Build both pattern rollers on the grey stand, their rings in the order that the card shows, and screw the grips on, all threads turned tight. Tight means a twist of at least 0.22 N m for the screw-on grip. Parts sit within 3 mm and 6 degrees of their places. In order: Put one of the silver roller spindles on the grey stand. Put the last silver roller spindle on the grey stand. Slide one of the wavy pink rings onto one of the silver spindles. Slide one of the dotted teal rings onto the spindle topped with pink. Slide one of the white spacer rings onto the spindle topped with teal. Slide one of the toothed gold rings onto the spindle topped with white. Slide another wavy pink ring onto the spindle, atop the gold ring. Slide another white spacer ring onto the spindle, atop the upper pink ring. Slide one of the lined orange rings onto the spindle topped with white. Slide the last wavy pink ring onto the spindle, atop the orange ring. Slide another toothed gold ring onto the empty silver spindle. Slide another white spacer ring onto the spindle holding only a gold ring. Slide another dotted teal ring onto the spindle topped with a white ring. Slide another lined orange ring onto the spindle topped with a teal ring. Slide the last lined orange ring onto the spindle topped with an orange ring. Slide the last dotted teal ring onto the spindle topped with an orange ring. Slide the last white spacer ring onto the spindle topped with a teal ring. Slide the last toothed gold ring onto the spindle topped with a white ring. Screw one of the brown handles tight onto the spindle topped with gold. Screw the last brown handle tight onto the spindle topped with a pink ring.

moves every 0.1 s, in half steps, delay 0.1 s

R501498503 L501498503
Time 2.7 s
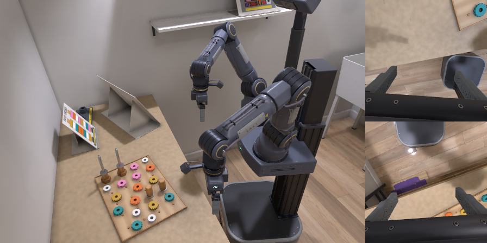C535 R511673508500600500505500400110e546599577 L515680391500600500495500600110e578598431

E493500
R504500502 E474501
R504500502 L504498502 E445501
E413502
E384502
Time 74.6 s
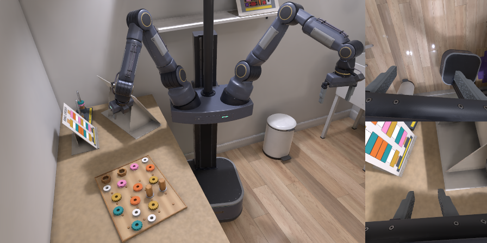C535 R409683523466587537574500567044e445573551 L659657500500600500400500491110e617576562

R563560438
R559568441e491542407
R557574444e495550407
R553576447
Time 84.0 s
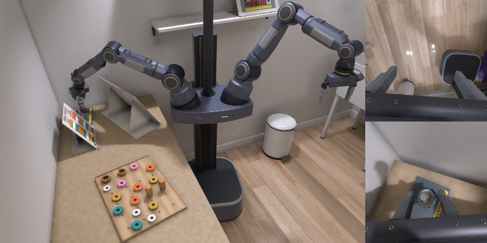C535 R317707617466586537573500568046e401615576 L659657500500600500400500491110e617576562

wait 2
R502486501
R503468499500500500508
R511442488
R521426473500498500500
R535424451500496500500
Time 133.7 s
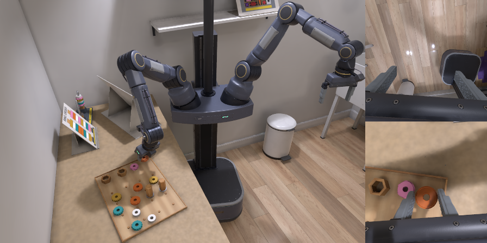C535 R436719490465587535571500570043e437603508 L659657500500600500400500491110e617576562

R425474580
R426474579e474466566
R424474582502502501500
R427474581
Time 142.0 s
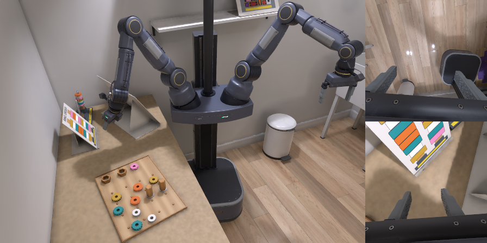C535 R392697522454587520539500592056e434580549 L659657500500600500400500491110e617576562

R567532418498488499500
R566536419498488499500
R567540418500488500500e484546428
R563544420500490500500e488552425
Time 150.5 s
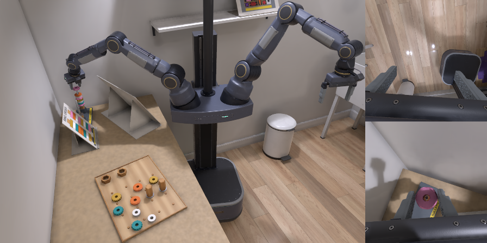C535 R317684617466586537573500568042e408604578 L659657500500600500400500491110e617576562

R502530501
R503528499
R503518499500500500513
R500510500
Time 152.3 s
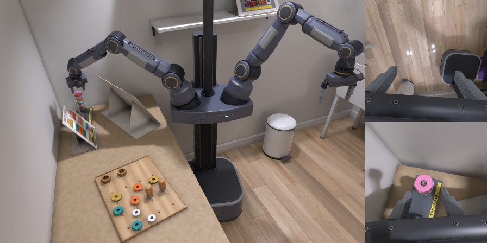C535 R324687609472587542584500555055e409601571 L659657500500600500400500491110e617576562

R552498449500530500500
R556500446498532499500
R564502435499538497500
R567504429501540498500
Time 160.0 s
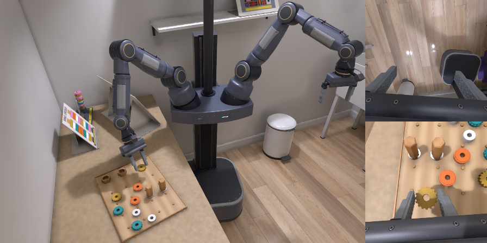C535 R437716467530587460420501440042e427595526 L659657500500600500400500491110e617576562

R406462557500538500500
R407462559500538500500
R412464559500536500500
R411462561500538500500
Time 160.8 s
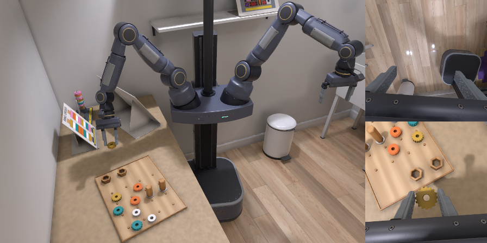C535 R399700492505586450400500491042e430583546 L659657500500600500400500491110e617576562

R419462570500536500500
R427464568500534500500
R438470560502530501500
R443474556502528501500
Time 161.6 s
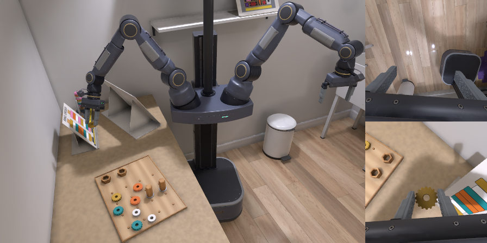C535 R370687518482587454407500537042e433579553 L659657500500600500400500491110e617576562

R428476593500540500500
R432482593500538500500
R431484595499538502500
R434486598501538503500e477514508
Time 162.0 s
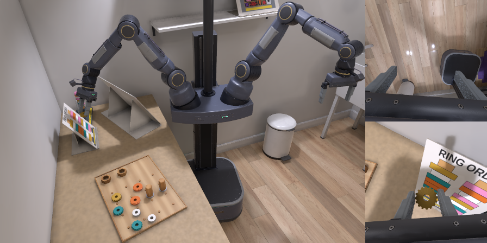C535 R355682537470587460421501561042e431580554 L659657500500600500400500491110e617576562

R435490601502538501500e473518508
R438492603500540500500
R442496600500538500500
R444498601502538501500
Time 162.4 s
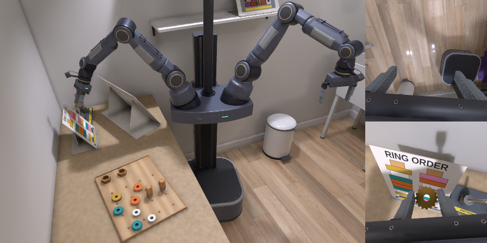C535 R341680557460587470441500581042e426584555 L659657500500600500400500491110e617576562

R444502601502538501500
R446506596499538502500
R455510585499534502500
R468514560502526501500
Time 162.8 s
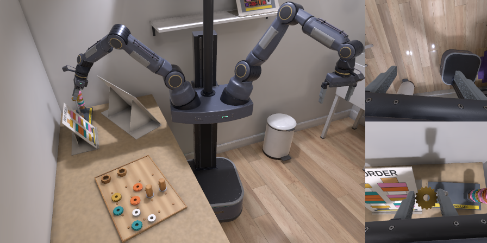C535 R329680578454587482465500594042e417592557 L659657500500600500400500491110e617576562

R482516534502518501500
R494510515
R500502504499504502500
R502500501
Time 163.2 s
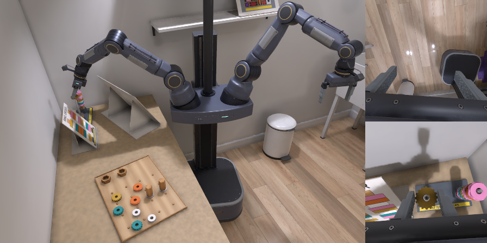C535 R324683587451587489478500598042e413596557 L659657500500600500400500491110e617576562

R502500501500500500500
R502500501
R503508499
R502520496
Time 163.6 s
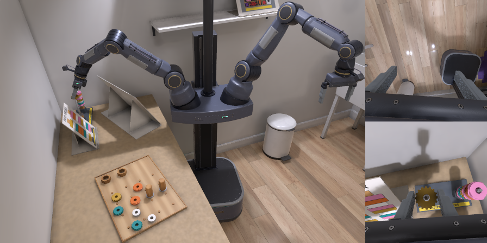C535 R325684587451587489479500598042e413596557 L659657500500600500400500491110e617576562

R501536498
R502546501
R502560501
R502574501
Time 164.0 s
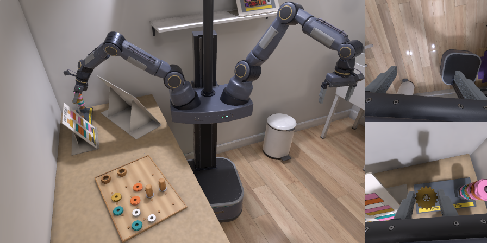C535 R325692586451587489479500598042e410599558 L659657500500600500400500491110e617576562

R502584501
R502584501
R502562501
R502538501500500500514
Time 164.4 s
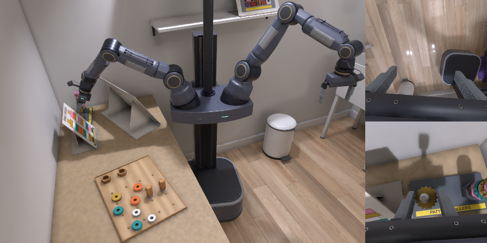C535 R325709586451587489479500598042e405607560 L659657500500600500400500491110e617576562

R500516500
hold
R502500501
hold
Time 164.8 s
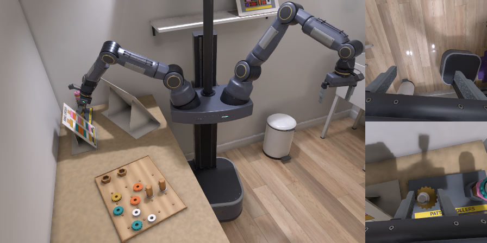C535 R325713586451587489479500598047e403611561 L659657500500600500400500491110e617576562

hold
hold
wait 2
R502486501
R502468501
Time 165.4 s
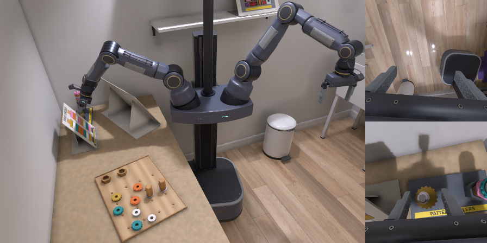C535 R325713586451587489479500598056e403611561 L659657500500600500400500491110e617576562

R500438500
R503414499
R512400495
R526396489500498500488
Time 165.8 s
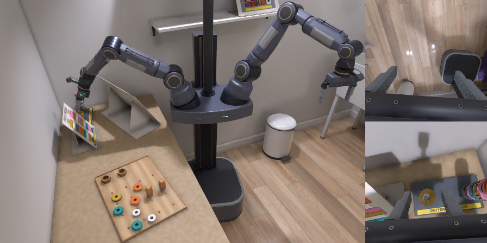C535 R325699586451587490479500598056e407604559 L659657500500600500400500491110e617576562

R546406477500488500500
R565416467500476500500
R582438460500468500500
R592452454498464499500
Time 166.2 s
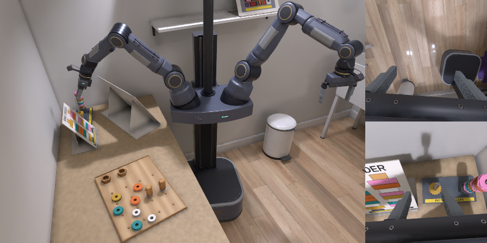C535 R336680580452586484468499595053e419589557 L659657500500600500400500491110e617576562

R597462450499464497500
R600466449499464497500
R601468447498464499500
R598468444500464500500
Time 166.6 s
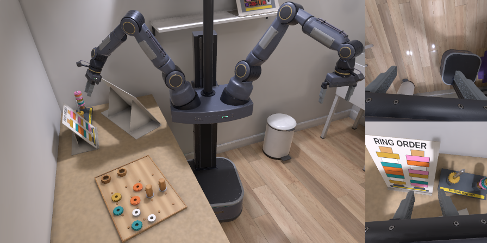C535 R356672570458587473445500584044e436576560 L659657500500600500400500491110e617576562

R593470432500464500500
R584474423501462498500
R574478413499462497500
R560482405499462497500
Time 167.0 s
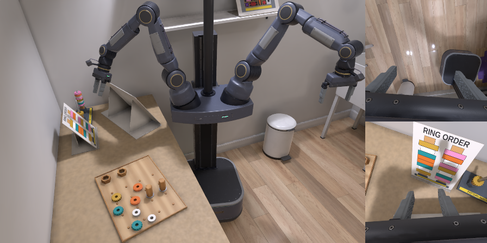C535 R375666556466587463426499567044e454568566 L659657500500600500400500491110e617576562

R549486392498462499500
R539488389500464500500
R532490390500466500500
R530490389500466500500
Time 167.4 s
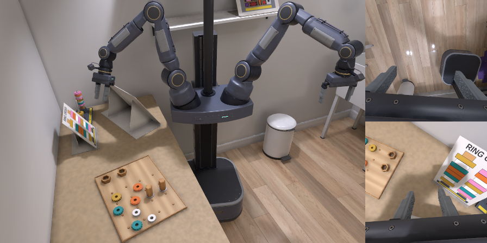C535 R384663533477587456411500545044e461567570 L659657500500600500400500491110e617576562

R530492389498466499500
R529492391498466499500
R530492389498466499500
R529490391500466500500
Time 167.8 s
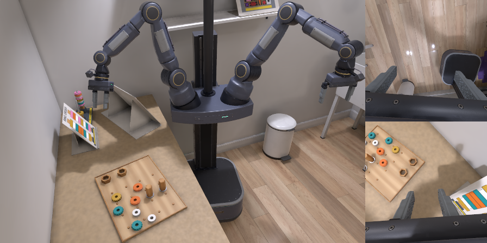C535 R391661510489587451402500522044e456568569 L659657500500600500400500491110e617576562

R530490393500466500500
R530492393498468499500
R532496393498466499500
R535504396500468500500
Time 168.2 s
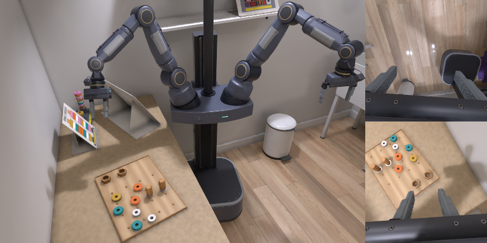C535 R397660486502587450400500497044e448571563 L659657500500600500400500491110e617576562

R537512397497476501500
R539520398497484501500
R540526404e467528448
R542534404e469530443
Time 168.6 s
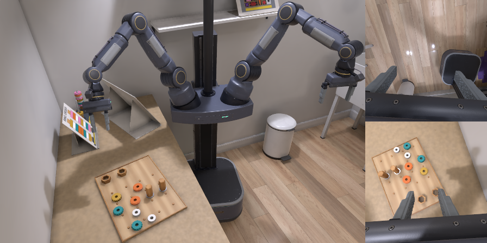C535 R405663464509587451402500481044e440576552 L659657500500600500400500491110e617576562

R542540409e477532438
R546544409
R545544411
R546546409
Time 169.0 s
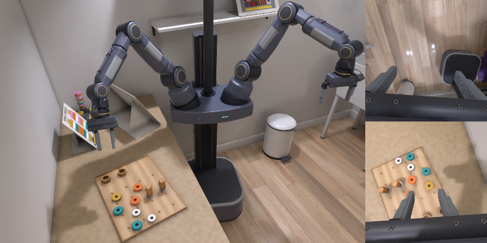C535 R414672444510587451402500481044e435582539 L659657500500600500400500491110e617576562

R543544412
R543544412
R543546412
R544550417
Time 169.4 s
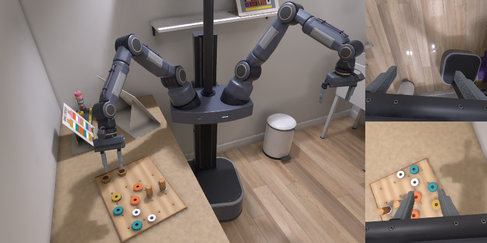C535 R424682425509587451402500481044e435591522 L659657500500600500400500491110e617576562

R542560430
R540572446
R535588473e504556454
R530600498
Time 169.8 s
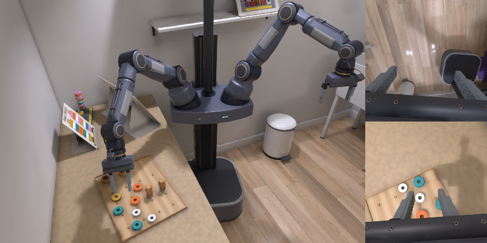C535 R433696411509587451402500481044e440603507 L659657500500600500400500491110e617576562

R526598511
R525590513
R518564509
R511540508
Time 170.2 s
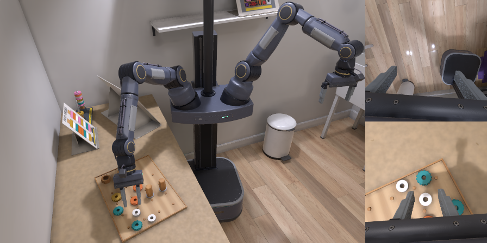C535 R438716412509587451402500481044e439613500 L659657500500600500400500491110e617576562

R504518505
hold
hold
hold
R500506504
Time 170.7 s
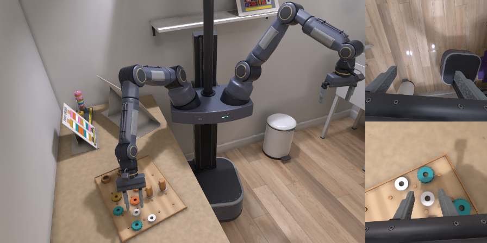C535 R439720412509587451402500482044e439616499 L659657500500600500400500491110e617576562

R499516506
R497530505
R498538504
R499534502
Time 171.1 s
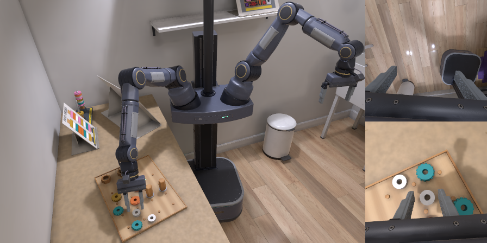C535 R439725413509587451402500481044e439618498 L659657500500600500400500491110e617576562

R499522502500500500460
R499510502500500500460
R501504503500500500460
hold
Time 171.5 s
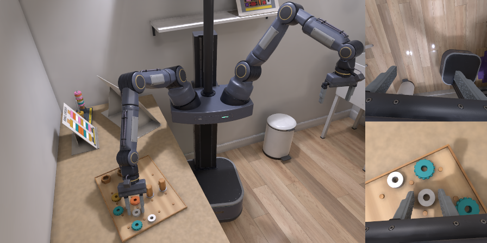C535 R439729413509587451402500481042e438622497 L659657500500600500400500491110e617576562

R499498502500500500465
hold
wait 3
R501486503
R498472504
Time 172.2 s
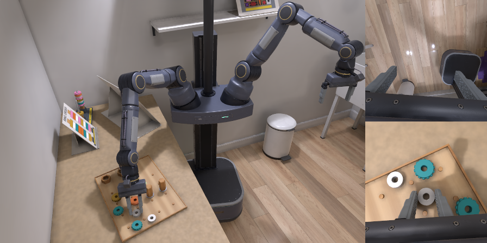C535 R439729413509587451402500482032e438622497 L659657500500600500400500491110e617576562

R488462514500504500500
R472456526500510500500
R452456547500514500500
R435460563500518500500
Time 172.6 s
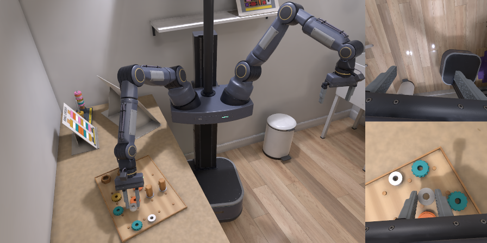C535 R435721416507587450401500486032e438616500 L659657500500600500400500491110e617576562

R425464573500520500500
R421464576501520498500
R423466577501520498500
R425468573500520500500e469466558
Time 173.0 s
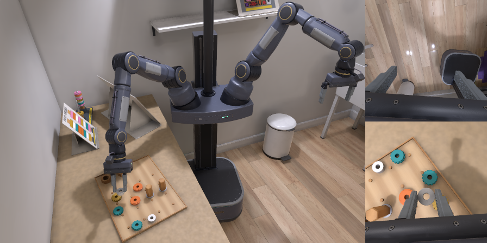C535 R419714431500587450400500500032e432605510 L659657500500600500400500491110e617576562

R424468575500520500500
R425468576500518500500
R426466579500518500500
R427466581500520500500
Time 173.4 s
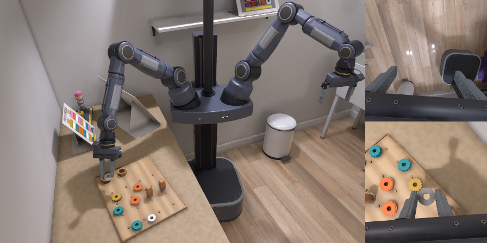C535 R404707447493586450401500514032e426598523 L659657500500600500400500491110e617576562

R429466582500520500500
R430466580500520500500
R431466583502520501500
R435468583502520501500
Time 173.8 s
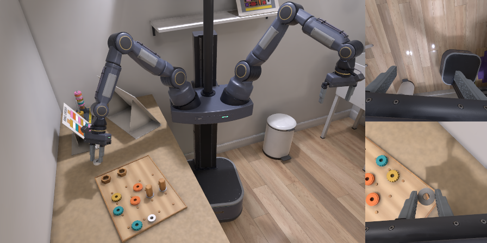C535 R388700464486586452404500529032e424592536 L659657500500600500400500491110e617576562

R437468584500520500500
R435466588500520500500
R437466589500518500500
R439466590500520500500e506482548
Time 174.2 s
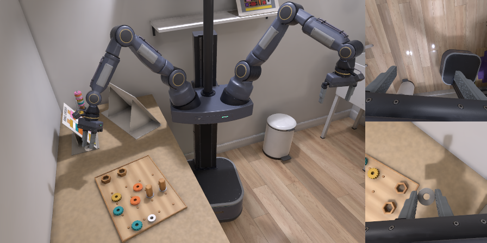C535 R375693482479587455409500542032e425587547 L659657500500600500400500491110e617576562

R443468590500520500500
R441468593500520500500
R443470594500520500500
R444474597500520500500
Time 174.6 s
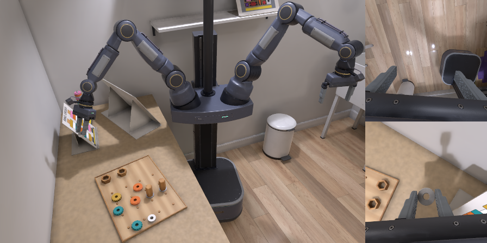C535 R363687501473587458416500555032e426583556 L659657500500600500400500491110e617576562

R446476596500520500500
R447478599500520500500
R452482599500520500500
R451484605500520500500
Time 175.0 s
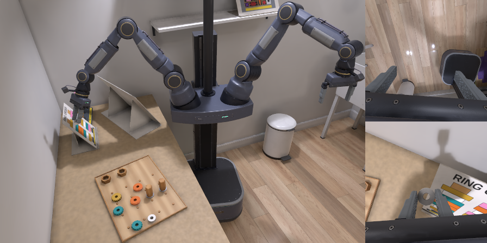C535 R351682520467587462425500566032e428581561 L659657500500600500400500491110e617576562

R452486606500520500500
R453490604502520501500e490508524
R456494604502520501500
R460496605500520500500
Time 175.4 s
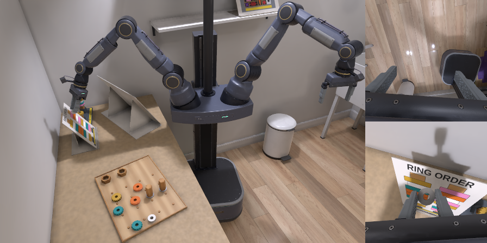C535 R342680542462587468435500576032e427582565 L659657500500600500400500491110e617576562

R459496607500520500500
R461498604500520500500
R462500605500520500500
R461502606499520502500
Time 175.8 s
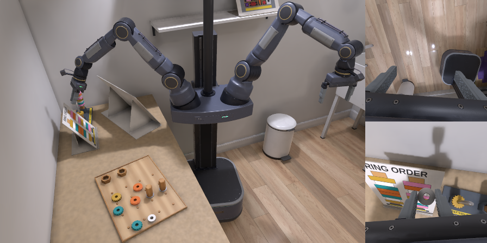C535 R333679564458587474447500585032e423585569 L659657500500600500400500491110e617576562

R464506601501520503500
R469512588502518501500e477526531
R480514559500514500500e481522524
R488516535500510500500
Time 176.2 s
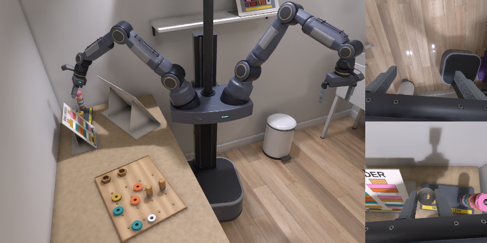C535 R326681584455587480459500591032e418591575 L659657500500600500400500491110e617576562

R496510512
R500504504
hold
R502498501
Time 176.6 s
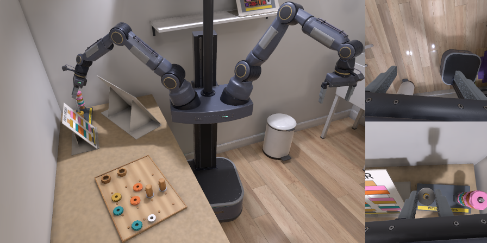C535 R325683586454587481462500592032e416593576 L659657500500600500400500491110e617576562

hold
hold
R501498498
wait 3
R502508501
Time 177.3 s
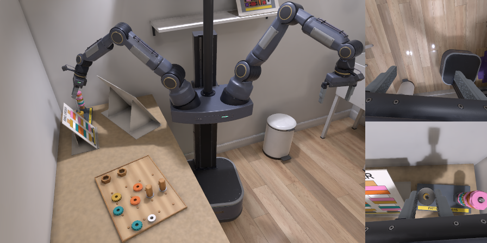C535 R325683586454587481462500592032e416593576 L659657500500600500400500491110e617576562

R504520502
R504532502
R503540504
R501556503
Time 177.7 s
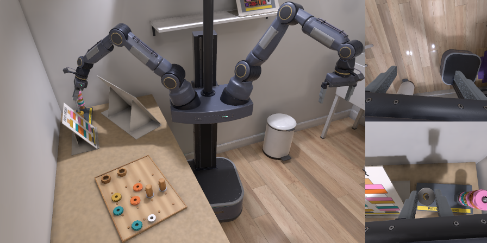C535 R325688586454587481462500592032e415594577 L659657500500600500400500491110e617576562

R502566501
R503576499
R502574501
R502556501
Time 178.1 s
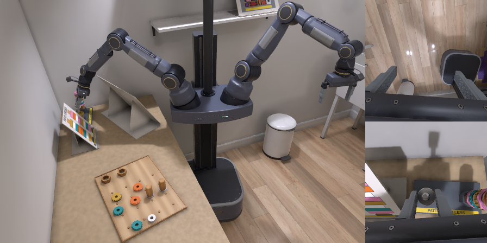C535 R325703586454587481462500592032e410600580 L659657500500600500400500491110e617576562

R500534500500502500514
R500514500
hold
R502500501
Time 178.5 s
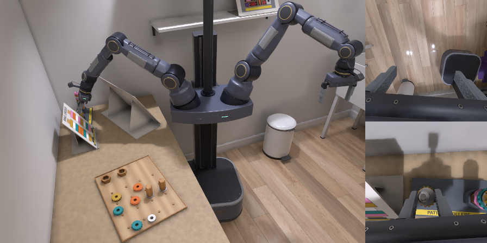C535 R325710586454587481462500593039e407605581 L659657500500600500400500491110e617576562

hold
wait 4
R500486500
R500468500
R502440501e521468495
